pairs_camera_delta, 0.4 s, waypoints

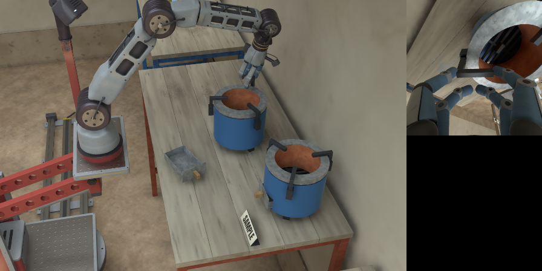R 169 -221 1816, -22 66 72, -49 56 -67, 62, tips 18 -37 146, 18 41 146, -18 10 141, -18 -10 141. Base. Camera 1205, -1 -78 -63

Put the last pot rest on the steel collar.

position x=+0 y=+13 z=+11 grip=-15 thumb thumb_x=+0 thumb_y=+21 thumb_z=-4 index index_x=+0 index_y=-32 index_z=-7 middle middle_x=+0 middle_y=+0 middle_z=+0 ring ring_x=+0 ring_y=+1 ring_z=+0 | base forward=+0 left=+0 turn_left=+0.0
